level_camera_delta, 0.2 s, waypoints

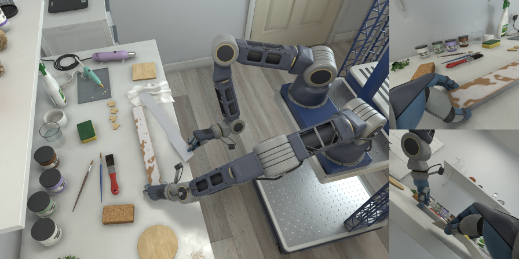R -34 1046 665, -66 62 -42, -63 -77 -15, 0, tips 12 35 106, 14 42 105, 5 38 55, -8 35 49. L -165 1065 512, -18 79 59, 96 0 29, 44, tips 13 -9 105, 20 -66 105, 6 -66 105, -8 -36 47. Camera 1083, -1 81 59, 100 1 0

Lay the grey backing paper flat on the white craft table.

R492501465498510497500t501511497i501490497m500500500r500500500 L500500500500500500485t502472494i498514498m499514496r500500500
